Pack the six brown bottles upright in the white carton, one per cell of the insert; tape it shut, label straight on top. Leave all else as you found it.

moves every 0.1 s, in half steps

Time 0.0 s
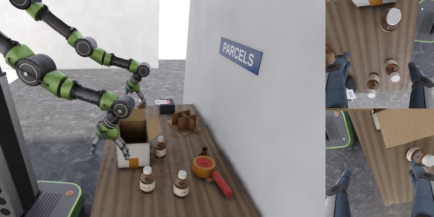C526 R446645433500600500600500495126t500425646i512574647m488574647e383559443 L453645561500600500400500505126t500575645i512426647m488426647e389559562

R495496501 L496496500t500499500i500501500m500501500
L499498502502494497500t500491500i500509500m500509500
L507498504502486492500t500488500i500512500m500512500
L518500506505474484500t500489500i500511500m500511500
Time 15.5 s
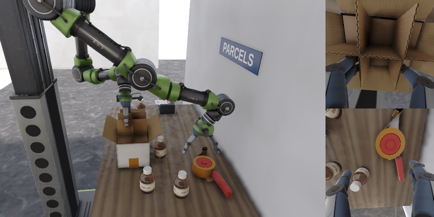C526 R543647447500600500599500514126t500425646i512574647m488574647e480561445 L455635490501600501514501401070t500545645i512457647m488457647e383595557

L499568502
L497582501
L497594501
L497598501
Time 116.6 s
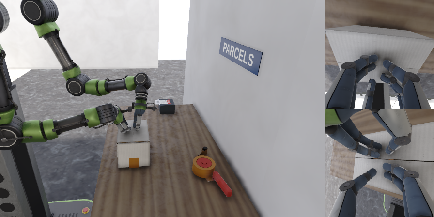C526 R454644490532582548531539413014t500484646i512515647m488516647e364607412 L467646493484599498515500401013t500516645i512487646m488484647e389600520

Li500497501
R496504500t500498500i500502500m500511502 Li500497502
R489488498t500489500i500511500m500521501 L500488500
R483464497t500482500i500518500m500531500 L507464500i500496502
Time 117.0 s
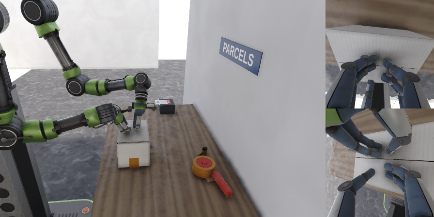C526 R454644490532582548531539413020t500481646i512518647m488518647e363607411 L467646493483599498515500401013t500516645i512487646m488485647e389600520

R482428491499504502500m500532499 L517430503i500496502
R485402482497510505500m500526498 L525400508500498500500
R518408462497526512500 L528400535500490500500i500501500
R558434441495544520500m500502500 L527420572499482502500
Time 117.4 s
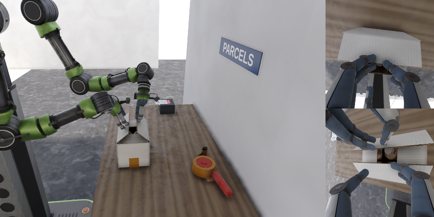C526 R454630486532584544523538411058t500466646i512533647m488550645e362607411 L471632495483599497517500401014t500516645i512484647m488485647e393599520

R594464424495558525500m500488501 L522454611499472502500
R614484414494566529500m500484501 L520480635499466502500i500501499
R622492412493570531500m500487501 L514498648499462502500
R626496410493572531500 L512506652500460500500
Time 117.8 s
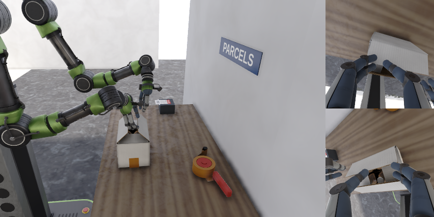C526 R469627475532589532491537407052t500466646i512533647m488537647e370607415 L474628513483598494532499405013t500516645i512486647m488485647e395598527

R627496408492572530500m500496500 L511510646500462500500
R628496406492572530500m500498500 L509510638500464500500
R628498406492572530500 L508508616500470500500
R627502408492572530500 L506504592500476500500
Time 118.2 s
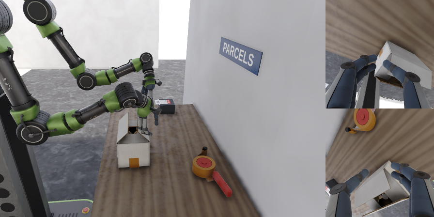C526 R491627459524596516447527420050t500466646i512533647m488533647e386605418 L476630536485598489551499414013t500516645i512486646m488485647e395597534

R625518411492570530500 L504502560500484500500
R619540413493568528500
R608568420494562526500
R597592427493556524500
